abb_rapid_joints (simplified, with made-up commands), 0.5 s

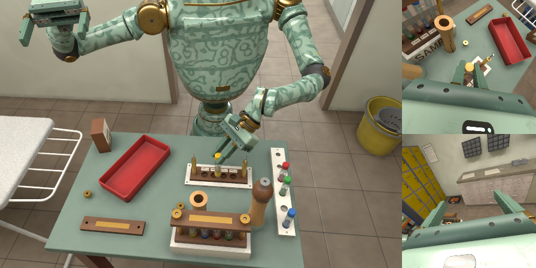R joints 17 74 44 129 -138 87 4, 415 -445 510, 99 -1 -13, -1 -100 -2, 110. L joints 67 10 -62 84 -135 74 -30, 534 -101 149, 24 -66 -71, -94 -34 -1, 19. Torso joints 402. Base. Camera 1015 -212 808, -66 9 -75, 16 99 -3
T_ROB_R: MoveAbsJ [17.4,73.7,43.6,128.7,-138.0,87.4,3.6], v10, fine, tool0;
T_ROB_R: g_MoveTo 110.0;
T_ROB_L: MoveAbsJ [66.8,10.3,-61.9,83.9,-135.1,73.9,-29.8], v10, fine, tool0;
T_ROB_L: g_MoveTo 19.1;
Set_torso [402.2];
Set_base [0.0,0.0,0.0];

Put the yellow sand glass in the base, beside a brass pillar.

T_ROB_R: MoveAbsJ [17.5,73.8,43.6,128.7,-137.9,87.4,3.6], v10, fine, tool0;
T_ROB_L: MoveAbsJ [63.9,6.2,-64.4,83.1,-136.3,71.6,-30.8], v150, fine, tool0;
T_ROB_L: g_MoveTo 15.2;
Set_base [0.0,-0.1,0.0];
